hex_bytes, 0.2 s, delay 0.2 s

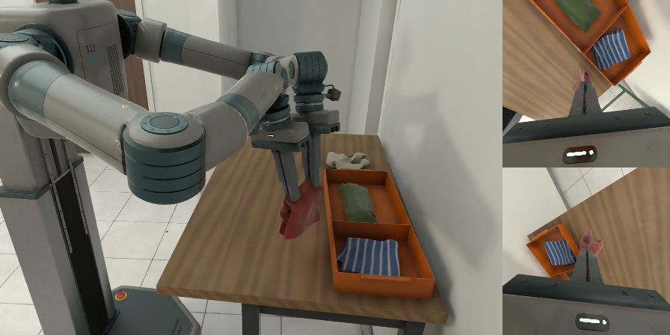R 89 445 751, 23 97 -6, -72 21 67, 3. L 142 443 808, 7 97 -23, 72 -21 -67, 4. Base. Camera 625, 0 45 89, 100 1 0

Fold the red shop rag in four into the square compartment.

7C06DB8498617B7705FFF8368D581E762852708FF4800800800
